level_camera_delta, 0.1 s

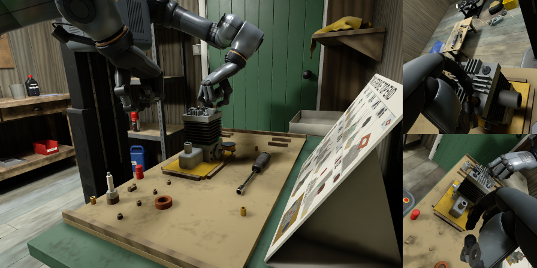R -131 85 510, 0 100 0, 49 0 87, 0, tips 17 34 107, 25 58 109, 6 44 75, -13 40 67. L 37 123 744, 1 100 0, 96 -1 27, 1, tips 16 -35 107, 25 -59 108, 6 -45 64, -13 -42 57. Base. Camera 301, -1 26 96, 100 5 0

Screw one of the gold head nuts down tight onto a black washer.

R500500500t500500500i500500499m500501500r500500499 L501500501499441500500t500499500i500500500m500500500r500500500 B500500500
